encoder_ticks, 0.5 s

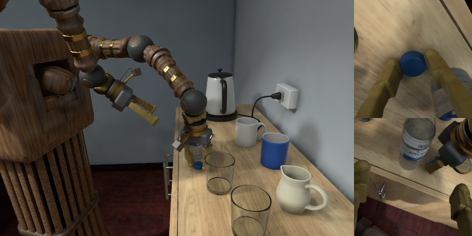R joints 133 -9 46 126 37 52 -38, 424 53 178, 71 30 -64, 39 -92 0, 100. L joints 95 -9 41 48 -56 -63 124, 571 32 28, 2 12 -99, -98 21 0, 30. Torso joints 401. Camera 679 -572 413, -25 90 -35, 97 25 -5
3564,1947,2567,3485,2474,2639,1614,100,3134,1951,2519,2595,1412,1328,3461,30,401

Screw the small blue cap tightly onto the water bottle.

3466,1907,2511,3341,2437,2593,1594,100,3294,1975,2561,2655,1483,1218,3530,1,401
